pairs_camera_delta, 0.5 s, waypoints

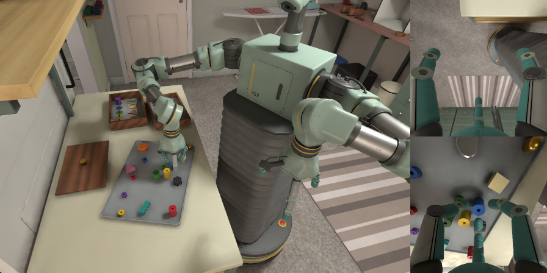R -124 102 966, -3 75 66, 95 23 -22, 41, tips 0 -28 147, 25 14 147, -25 14 147. L 220 140 643, -3 75 66, -69 -49 53, 142, tips 0 82 147, 71 -41 147, -71 -41 147. Base. Camera 764, 3 -75 -66

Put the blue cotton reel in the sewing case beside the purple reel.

R: position x=+0 y=+4 z=+3 grip=-7 thumb thumb_x=+0 thumb_y=+5 thumb_z=+0 index index_x=-4 index_y=-2 index_z=+0 middle middle_x=+5 middle_y=-2 middle_z=+0 | L: position x=+0 y=+0 z=+0 rotation rx=-0.1 ry=+0.0 rz=+0.0 | base forward=+0 left=+0 turn_left=+0.0
